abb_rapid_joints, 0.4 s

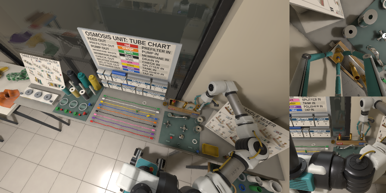R joints 94 42 -85 69 -93 93 95, 660 -244 82, 2 0 -100, -38 93 -1, 43, tips 0 -27 199, 25 13 199, -24 15 200. Torso joints 308. Base. Camera 101 16 971, 47 19 -86, 36 -93 -1
MoveAbsJ [93.8,41.7,-85.2,69.1,-92.6,93.0,95.0], vmax, fine, tool0;
g_MoveTo 43.3;
Set_thumb [0.0,-27.5,199.4];
Set_index [24.8,13.2,199.4];
Set_middle [-24.1,15.4,199.8];
Set_torso [308.2];
Set_base [0.0,0.0,0.0];

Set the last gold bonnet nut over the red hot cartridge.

MoveAbsJ [97.4,41.4,-83.7,70.0,-91.3,96.6,93.4], vmax, fine, tool0;
g_MoveTo 44.8;
Set_thumb [0.0,-28.2,199.6];
Set_index [24.6,13.4,199.4];
Set_middle [-24.4,14.6,199.8];
Set_base [0.0,0.1,0.0];
